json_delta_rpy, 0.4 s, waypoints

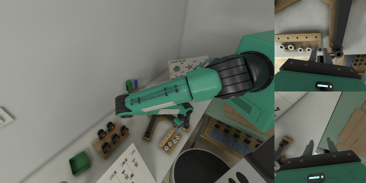R 452 -207 167, 0 0 -100, -45 -89 0, 47. L 243 215 70, 0 -1 -100, 32 -95 1, 22. Base. Camera -168 610 852, 74 -19 -65, -30 -95 -5

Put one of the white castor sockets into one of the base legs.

{"right": {"position": {"x": 0.3, "y": -0.1, "z": 0.0}, "rotation": {"roll": 0.0, "pitch": 0.1, "yaw": 0.0}}, "left": {"position": {"x": 82.5, "y": -51.6, "z": 35.9}, "rotation": {"roll": -3.9, "pitch": -1.0, "yaw": 0.1}, "grip": 0.00}}
